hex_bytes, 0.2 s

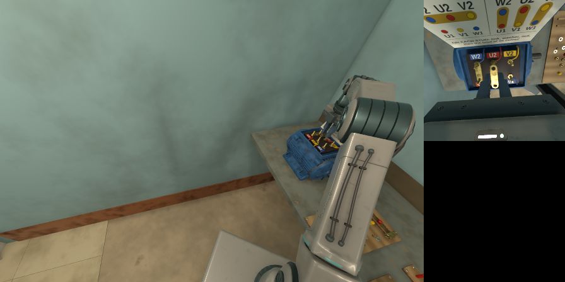R 517 514 538, 1 100 0, 24 0 -97, 15. Base. Camera 749, 0 73 69, 100 0 0

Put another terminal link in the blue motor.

8007FF839800800800FFF800800800
